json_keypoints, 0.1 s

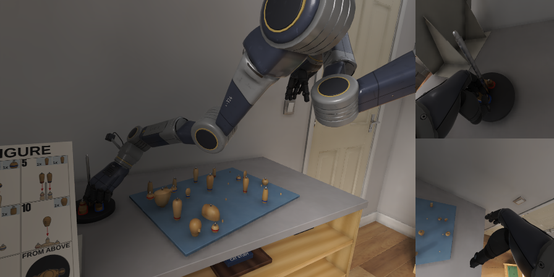R 506 -67 369, 0 0 -100, 100 0 0, 96, tips 15 -12 123, 21 106 124, 4 106 125, -13 107 122, -28 104 102. L 453 616 29, 19 26 -95, 81 -59 0, 0, tips 18 -37 104, 19 -55 106, 6 -44 70, -10 -40 62, -21 -40 55. Base. Camera -250 415 394, 95 -20 -22, -19 -98 4
{"right": {"points": [505.7, -66.9, 488.9, 447.6, -66.8, 368.9, 563.6, -66.8, 368.8], "thumb": [14.9, -12.0, 123.1], "index": [21.1, 105.6, 124.2], "middle": [3.9, 106.3, 125.3], "ring": [-12.6, 106.7, 121.6], "little": [-28.2, 104.3, 102.2]}, "left": {"points": [430.1, 584.3, 142.6, 461.2, 609.9, 29.1, 445.1, 621.7, 29.1], "thumb": [17.8, -36.7, 103.6], "index": [19.2, -54.5, 105.8], "middle": [6.2, -43.7, 69.8], "ring": [-9.7, -39.8, 62.0], "little": [-20.8, -39.8, 55.5]}, "base": [0.0, 0.0, 0.000]}

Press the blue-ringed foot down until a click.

{"right": {"points": [507.1, -65.1, 488.8, 448.9, -65.2, 368.9, 564.9, -65.2, 368.7]}, "left": {"points": [430.1, 584.2, 134.9, 460.8, 608.4, 21.0, 444.7, 620.2, 20.9], "thumb": [17.8, -38.7, 103.7], "index": [19.2, -52.0, 105.3], "middle": [6.2, -43.6, 68.7], "ring": [-9.8, -39.8, 60.9], "little": [-20.3, -39.6, 55.5]}, "base": [0.2, 0.2, 0.000]}
